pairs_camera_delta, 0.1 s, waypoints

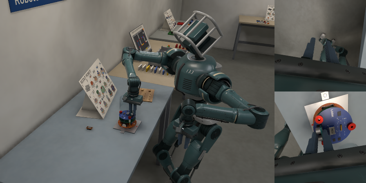R -29 129 1567, -3 88 47, -94 -19 29, 14. L 222 255 1219, -3 88 48, -68 -37 63, 27. Base. Camera 1819, 4 -88 -48

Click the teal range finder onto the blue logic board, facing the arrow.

R: position x=+0 y=+1 z=+1 rotation rx=+0.1 ry=-0.3 rz=+0.2 grip=+6 | L: position x=+0 y=+0 z=+0 | base forward=+0 left=+0 turn_left=+0.0
